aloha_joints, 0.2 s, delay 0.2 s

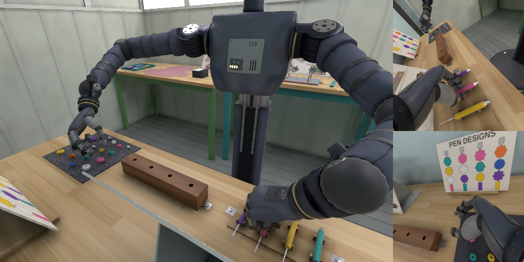R joints 59 80 -79 101 -70 22 -150, 540 -326 81, 9 74 -67, 97 -21 -10, 32, tips 15 23 124, 24 70 125, 6 70 125, -10 40 66, -21 39 60. L joints 60 36 -61 69 102 -86 -68, 540 187 21, -17 2 -99, 12 99 0, 9, tips 15 -34 125, 24 -58 126, 7 -58 126, -10 -40 66, -21 -39 60. Torso joints 709. Base. Camera 885 204 407, -79 -41 -46, -45 89 -3
[1.047, 0.635, -1.059, 1.202, 1.783, -1.506, -1.194, 0.09, 0.015, -0.034, 0.125, 0.024, -0.058, 0.126, 0.007, -0.058, 0.126, -0.010, -0.040, 0.066, -0.021, -0.039, 0.060, 1.025, 1.399, -1.373, 1.763, -1.216, 0.378, -2.610, 0.33, 0.015, 0.023, 0.124, 0.024, 0.070, 0.125, 0.006, 0.070, 0.125, -0.010, 0.040, 0.066, -0.021, 0.039, 0.060, 0.709, 0.000, 0.000, 0.000]

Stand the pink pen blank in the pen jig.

[1.051, 0.636, -1.058, 1.206, 1.784, -1.510, -1.188, 0.00, 0.016, -0.049, 0.120, 0.022, -0.049, 0.123, 0.006, -0.052, 0.122, -0.010, -0.040, 0.063, -0.021, -0.039, 0.057, 1.025, 1.399, -1.372, 1.763, -1.215, 0.378, -2.610, 0.33, 0.015, 0.023, 0.125, 0.024, 0.070, 0.125, 0.006, 0.070, 0.125, -0.010, 0.040, 0.066, -0.021, 0.039, 0.060, 0.709, 0.000, 0.000, 0.000]
